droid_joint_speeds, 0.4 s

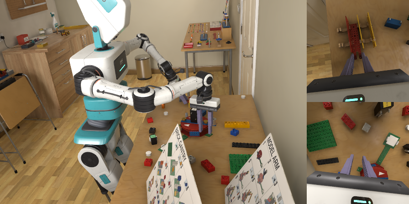R joints 83 26 -85 72 -96 90 157, 559 -156 899, 0 0 -100, -93 36 0, 35. L joints 90 78 -119 126 -132 53 61, 425 337 820, 42 -1 -91, -4 -100 -1, 29. Torso joints 364. Base. Camera 588 -1322 1607, -20 88 -42, 98 17 -10

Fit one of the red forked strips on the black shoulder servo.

[-0.01, 0.00, 0.00, 0.00, -0.01, -0.01, 0.00, 0.73, 0.12, 0.05, 0.06, 0.05, 0.22, 0.12, -0.12, 0.85, 0.006, 0.000, 0.000, 0.000]
